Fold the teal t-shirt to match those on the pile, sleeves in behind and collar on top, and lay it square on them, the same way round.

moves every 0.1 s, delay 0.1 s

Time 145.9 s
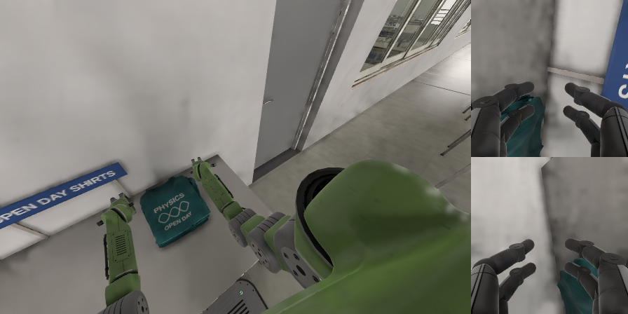C546 R448683409469567567528574439040t519472647i518528647m482529646r482472647e514640305 L366683348450567555455426549040t518528647i518472646m482471647r482528647e438636247 E466546

R498510505 L496508503
R498511505 L496508503
R497512506 L496509503
R496512506 L496509503
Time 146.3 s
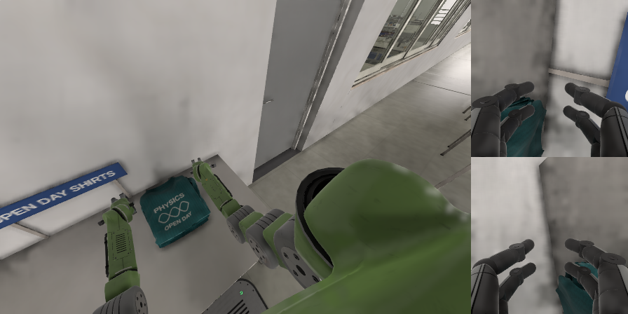C546 R447687412469567567528574439040t519472647i518528647m482529646r482472647e513638307 L364686349450567555455426549040t518528647i518472646m482471647r482528647e437636249 E466546

R496512506 L496510504
R497513506 L495510504
R497513506 L496510503
R497512505 L496509503
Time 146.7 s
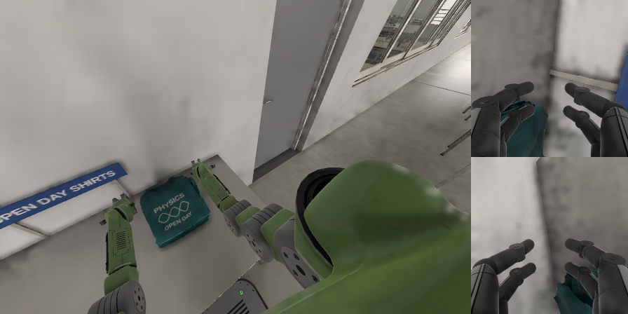C546 R445693415469567567528574439040t519472647i518528647m482529646r482472647e510635311 L362690351450567555455426549040t518528647i518472646m482471647r482528647e435634252 E466546

R497511504 L497510503
R497511503 L498509503
R498509503 L498508502500501501500
R499508501 L499509501
